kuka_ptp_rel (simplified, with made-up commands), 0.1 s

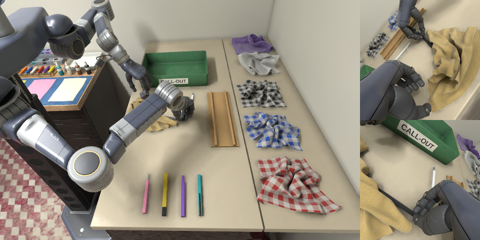R joints 23 78 -80 75 92 -62 -28, 533 17 18, 0 0 -100, 26 97 0, 0, tips 15 42 123, 20 55 125, 4 56 125, -13 51 122, -28 53 109. L joints 72 97 -90 140 66 -61 54, 350 159 57, 0 0 -100, -92 38 0, 34, tips 15 -23 124, 21 -72 125, 4 -72 125, -12 -71 122, -28 -73 109. Torso joints 561. Base. Camera 602 -637 641, -7 71 -70, 100 4 -7

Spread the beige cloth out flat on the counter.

L: PTP_REL {A1 -0.87, A2 -1.04, A3 -1.77, A4 0.05, A5 -2.45, A6 -0.53, A7 1.78}
L: GRIP(33.7)
